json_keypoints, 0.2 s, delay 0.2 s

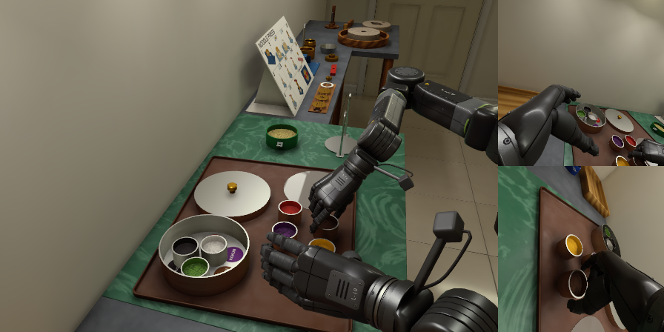R 426 -193 47, 17 -19 -97, 75 66 0, 45, tips 15 6 124, 15 88 125, 6 43 74, -10 40 66, -21 39 60. L 501 121 260, 13 -85 -50, -97 0 -24, 96, tips 15 12 123, 21 -106 124, 4 -106 125, -13 -107 122, -28 -104 102. Camera 565 547 676, 4 -84 -54, -100 -5 -1
{"right": {"points": [406.2, -169.4, 162.9, 401.7, -214.0, 46.9, 450.6, -171.4, 46.8], "thumb": [15.0, 5.9, 124.1], "index": [14.7, 88.0, 125.4], "middle": [6.0, 43.4, 74.1], "ring": [-9.9, 40.5, 66.4], "little": [-21.5, 38.8, 59.8]}, "left": {"points": [485.3, 223.2, 320.7, 444.4, 120.5, 246.2, 556.9, 120.7, 274.5], "thumb": [15.0, 11.9, 123.1], "index": [21.1, -105.6, 124.2], "middle": [4.0, -106.2, 125.3], "ring": [-12.6, -106.9, 121.5], "little": [-28.1, -104.4, 102.2]}}

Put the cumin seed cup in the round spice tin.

{"right": {"points": [406.1, -169.2, 159.6, 404.9, -210.8, 43.6, 447.5, -173.6, 43.6], "thumb": [15.0, 11.9, 124.1], "index": [14.7, 83.0, 125.4], "middle": [6.1, 43.2, 74.0], "little": [-21.0, 39.3, 59.5]}, "left": {"points": [485.2, 223.4, 320.5, 444.4, 120.7, 246.0, 556.9, 120.9, 274.3]}}
